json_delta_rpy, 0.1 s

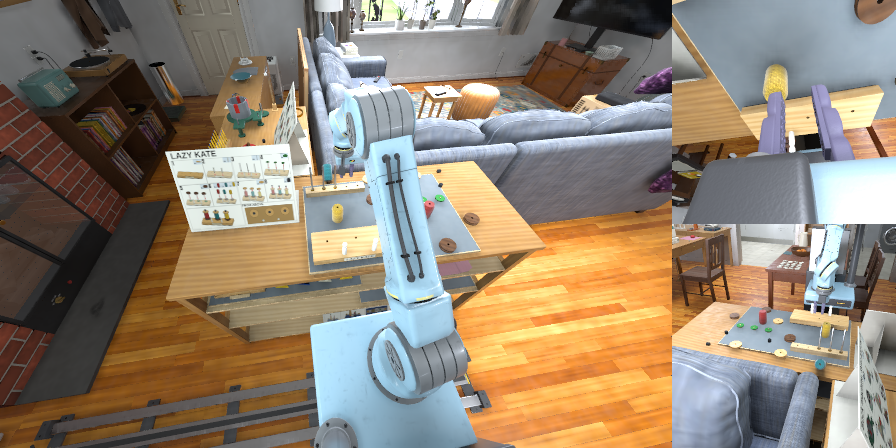R 647 32 185, -1 0 -100, -3 -100 0, 23. Base. Head -10 52. Camera 14 171 715, 61 -11 -79, -18 -98 0

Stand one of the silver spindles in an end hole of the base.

{"arm": {"position": {"x": 19.6, "y": 4.2, "z": 1.7}}}
